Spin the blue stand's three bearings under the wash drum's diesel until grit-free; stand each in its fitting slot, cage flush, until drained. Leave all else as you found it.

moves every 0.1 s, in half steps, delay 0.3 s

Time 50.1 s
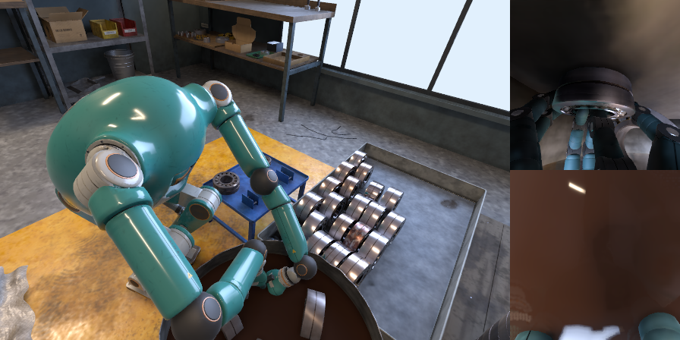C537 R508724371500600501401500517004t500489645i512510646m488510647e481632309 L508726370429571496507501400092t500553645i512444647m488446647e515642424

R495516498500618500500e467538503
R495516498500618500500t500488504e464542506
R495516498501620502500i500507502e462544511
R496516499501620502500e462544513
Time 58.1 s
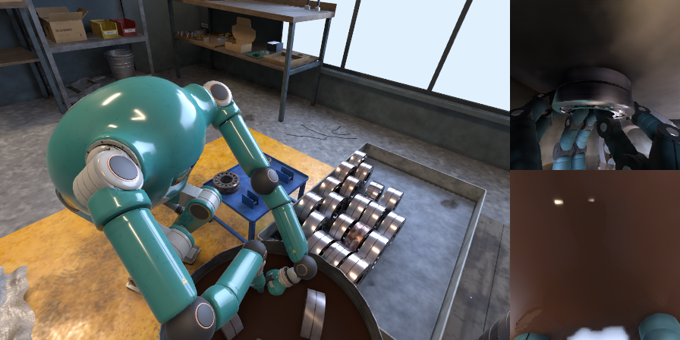C537 R508724371500600501411500546004t500489645i512510646m488509646e480633309 L508726370429571496507501400092t500553645i512444647m488446647e515642424

R494516496498608501500i500507502e470536500
R495516498498618501500e467538503
R495516498500618500500e463542504
R495516498500610500500t500489503i500506502e466540506
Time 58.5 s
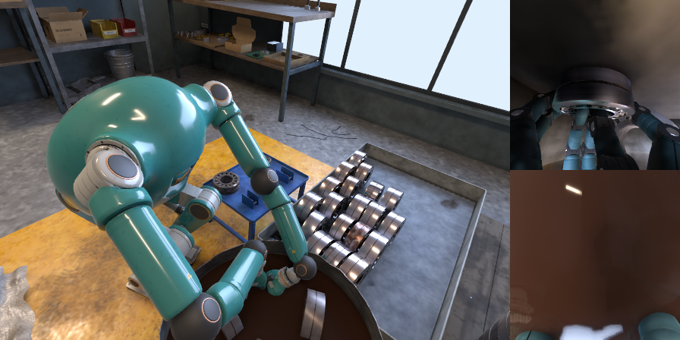C537 R508724371500600501413499549004t500490646i512510647m488510647e478635308 L507726370429571496507501400092t500553645i512444647m488446647e515643424

R495516498499570503500m500516504
R496516499499526503500t500488503
hold
hold
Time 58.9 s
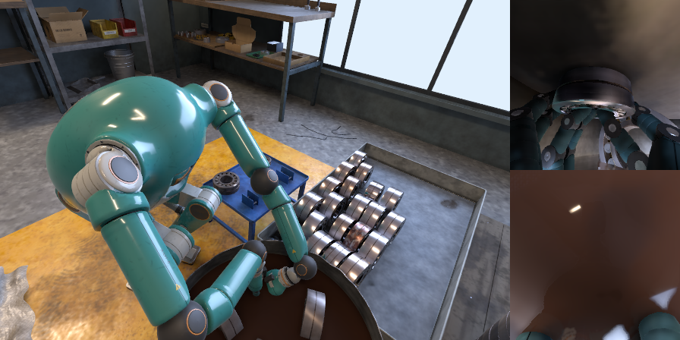C537 R508724370501600501477499597004t500490645i512511647m488510647e472642308 L508726370430571496507501400092t500553645i512444647m488446647e515642424

R496516499498548501500
R496516499499598503500
R496516499501616502500
R497516499499618503500t500488503i500505501
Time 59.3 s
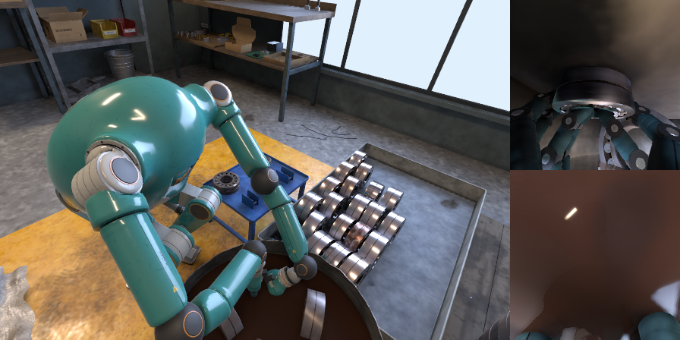C537 R508724370500600501487499599004t500490645i512510647m488510647e470643309 L508726370430571496507501400092t500553645i512444647m488446647e515642424

R497516499499620503500
R497516499499604503500e469534521
R497516497498520501500
R499516496498430501500t500488504
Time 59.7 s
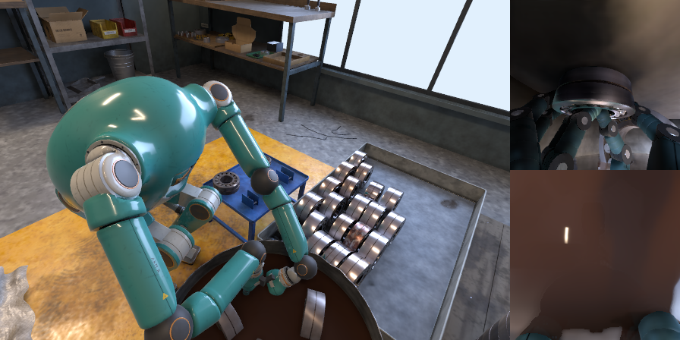C537 R507724371500600501567499574004t500489645i512510647m488510647e462652312 L508726371430571496507501400092t500553645i512444647m488446647e515642424

R499516498498388501500
R497516499498380501500t500488504
R497516499499378503500i500506502
R496516499497378503500e541464496
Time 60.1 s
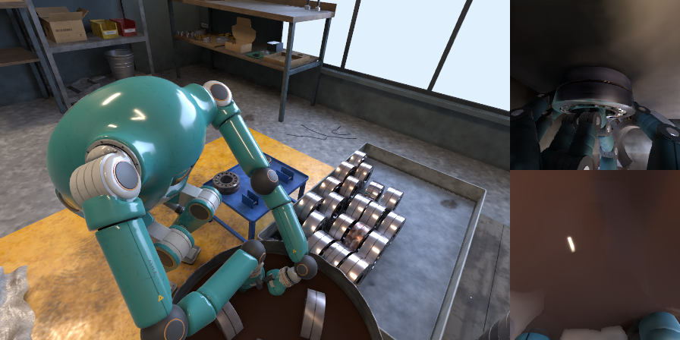C537 R508724371501600501564499577003t500489645i512510646m488510647e465649311 L508726370430571495507501400092t500553645i512444647m488446647e515642424

R496516499496378501500e542464498
R496516499498378501500m500517505e536466500
R496516499498378501500e535470503
R495516498496378501500t500489504i500507503e534470505 Le501496496
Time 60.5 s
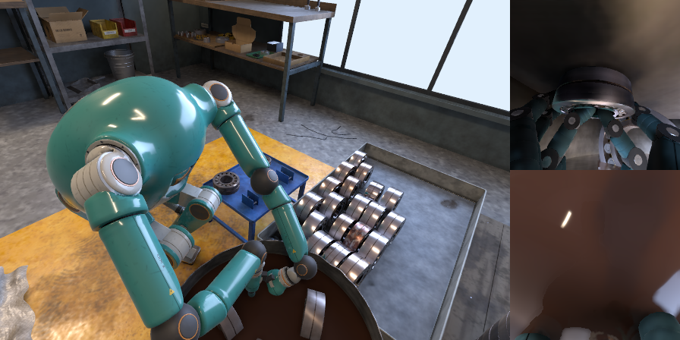C537 R508724371501600501480499598004t500489645i512509646m488509646e473641308 L508726370429571496507501400092t500553645i512444647m488446647e515642424

R494516496496378501500e532470508
R494516496496394501500m500518505e528474507
R494516496498478501500e504500505
R494516494498566501500e478528499 Le500494494
